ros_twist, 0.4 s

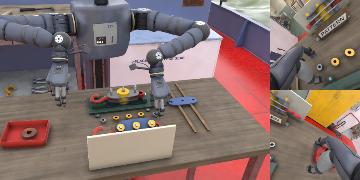R 479 -270 129, 0 0 -100, 94 -35 0, 64, tips 15 7 125, 24 86 126, 6 86 125, -10 41 66, -22 39 59. L 552 100 44, 0 0 -100, -99 11 0, 68, tips 15 -5 125, 23 -88 125, 7 -88 126, -10 -40 66, -21 -39 59. Base. Camera 1387 -341 734, -78 32 -54, 35 93 4

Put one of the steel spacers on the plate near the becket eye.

right_twist: {linear: {x: 0.000, y: 0.000, z: 0.000}, angular: {x: 0.00, y: 0.00, z: 0.00}}
right_gripper: {position: 0.064}
right_thumb: {thumb_x: 0.000, thumb_y: 0.000, thumb_z: 0.000}
right_index: {index_x: 0.000, index_y: 0.000, index_z: 0.000}
right_middle: {middle_x: 0.000, middle_y: 0.000, middle_z: 0.000}
right_ring: {ring_x: 0.000, ring_y: 0.000, ring_z: 0.000}
right_little: {little_x: 0.000, little_y: 0.000, little_z: 0.000}
left_twist: {linear: {x: 0.001, y: 0.000, z: -0.042}, angular: {x: 0.00, y: 0.00, z: 0.00}}
left_gripper: {position: 0.045}
left_thumb: {thumb_x: 0.000, thumb_y: -0.027, thumb_z: 0.000}
left_index: {index_x: 0.000, index_y: 0.033, index_z: 0.000}
left_middle: {middle_x: 0.000, middle_y: 0.034, middle_z: 0.000}
left_ring: {ring_x: 0.000, ring_y: 0.000, ring_z: 0.000}
left_little: {little_x: 0.000, little_y: 0.000, little_z: 0.000}
cmd_vel: {linear: {x: 0.000, y: 0.000}, angular: {z: 0.000}}
